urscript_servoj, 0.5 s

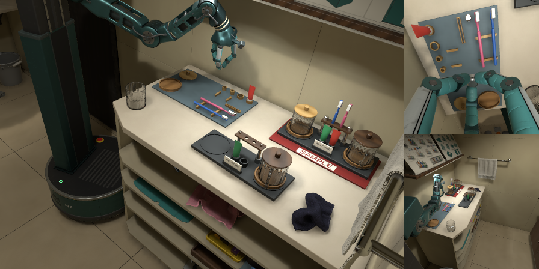R joints 2 63 70 20 -96 158, 679 20 199, 1 0 -100, -87 -49 -1, 11, tips 0 -12 151, 12 7 152, -13 7 151. Torso joints 616. Base. Camera 959 -1160 821, -21 75 -63, 94 33 8
servoj([0.0294, 1.1034, 1.2151, 0.3414, -1.6818, 2.7519])
rq_move(237)
set_thumb([0.000, -0.012, 0.151])
set_index([0.012, 0.007, 0.152])
set_middle([-0.013, 0.007, 0.151])
set_torso([0.616])
set_base([0.000, 0.000, 0.0000])

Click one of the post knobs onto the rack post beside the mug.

servoj([0.2877, 1.1156, 1.3050, 0.5808, -1.9011, 2.5472])
rq_move(215)
set_thumb([0.000, 0.013, 0.135])
set_index([-0.020, -0.012, 0.123])
set_middle([0.020, -0.011, 0.124])
set_base([0.000, 0.000, 0.0001])
